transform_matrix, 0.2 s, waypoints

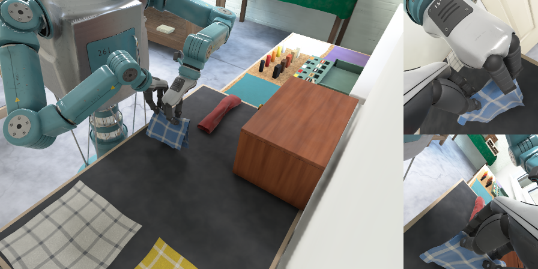R 388 -35 134, 10 6 -99, -4 100 5, 1, tips 13 33 124, 20 49 124, 4 49 127. L 462 -41 134, 5 5 -100, -3 100 5, 0, tips 15 -38 125, 20 -54 126, 5 -52 126. Base. Camera 925 -550 687, -43 61 -67, 78 62 6
right matrix: -0.994 -0.037 0.104 0.388 -0.031 0.998 0.058 -0.035 -0.106 0.054 -0.993 0.134; gripper: 0.001; thumb: 0.013 0.033 0.124; index: 0.020 0.049 0.124; middle: 0.004 0.049 0.127
left matrix: -0.998 -0.030 0.053 0.462 -0.027 0.998 0.053 -0.041 -0.054 0.052 -0.997 0.134; gripper: 0.000; thumb: 0.015 -0.038 0.125; index: 0.020 -0.054 0.126; middle: 0.005 -0.052 0.126
base: 0.000 0.000 0.000

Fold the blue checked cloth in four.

right matrix: -0.994 -0.045 0.098 0.374 -0.037 0.996 0.083 0.002 -0.102 0.079 -0.992 0.136; gripper: 0.000; thumb: 0.017 0.049 0.120; index: 0.020 0.043 0.122; middle: 0.005 0.042 0.122
left matrix: -0.998 -0.029 0.047 0.450 -0.026 0.997 0.077 -0.004 -0.050 0.076 -0.996 0.136; thumb: 0.017 -0.055 0.120; index: 0.020 -0.046 0.123; middle: 0.005 -0.046 0.123
